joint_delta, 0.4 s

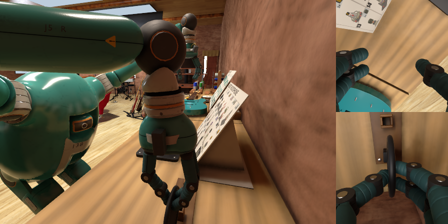R joints 139 77 -106 78 111 -83 27, 610 -342 119, 8 0 -100, 100 -3 8, 0, tips 0 -9 146, 12 8 148, -12 7 147. L joints 147 64 -85 68 -67 112 -113, 566 231 294, 0 0 -100, -88 -47 0, 58, tips 0 38 145, 12 -37 146, -12 -37 147. Torso joints 337. Base. Camera 657 -566 328, -22 94 -26, 97 23 -1

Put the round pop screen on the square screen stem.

R536493493485514469498500t500508495i500494496m500492496 L498501500502500498500501t500500501i500500500m500499500 T501
